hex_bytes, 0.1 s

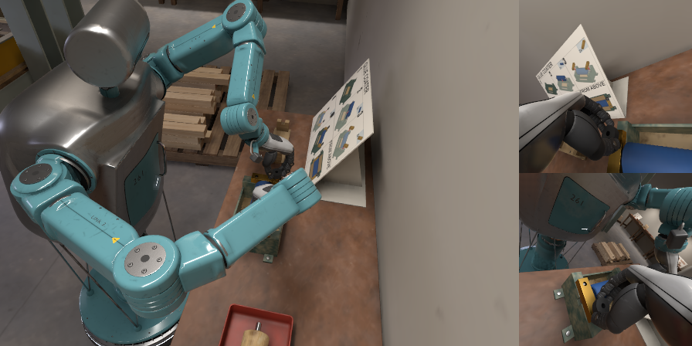R 26 651 528, 0 100 -1, -36 1 93, 20, tips 15 26 124, 24 62 125, 6 62 126. L 63 649 699, -1 100 0, -88 -1 -47, 20, tips 16 -27 124, 24 -61 125, 5 -62 125. Base. Camera 767, 1 68 73, 100 -2 0

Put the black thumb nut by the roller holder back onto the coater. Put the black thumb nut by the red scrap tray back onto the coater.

7F97F28027FA7EFA70F028008008008008008008008008008058038007ED806A74F1D800800800800800800800800800800800800
